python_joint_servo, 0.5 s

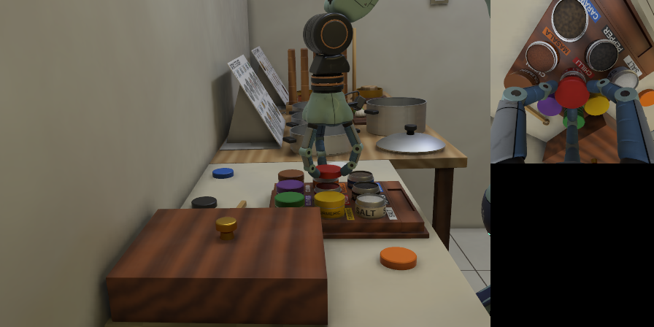R joints -19 12 119 -6 38 -87, 365 131 94, 1 0 -100, -35 94 0, 48, tips 0 -33 145, 28 16 145, -27 16 145. Torso joints 193. Base. Camera 299 1046 367, 23 -93 -27, -97 -23 -6
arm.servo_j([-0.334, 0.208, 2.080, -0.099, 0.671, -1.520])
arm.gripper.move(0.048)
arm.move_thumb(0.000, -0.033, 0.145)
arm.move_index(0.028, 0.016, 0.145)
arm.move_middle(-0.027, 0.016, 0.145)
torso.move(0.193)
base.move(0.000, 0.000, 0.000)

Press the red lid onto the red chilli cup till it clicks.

arm.servo_j([-0.333, 0.231, 2.088, -0.096, 0.644, -1.520])
arm.gripper.move(0.033)
arm.move_thumb(0.000, -0.004, 0.133)
arm.move_index(-0.007, -0.006, 0.124)
arm.move_middle(0.007, -0.004, 0.125)
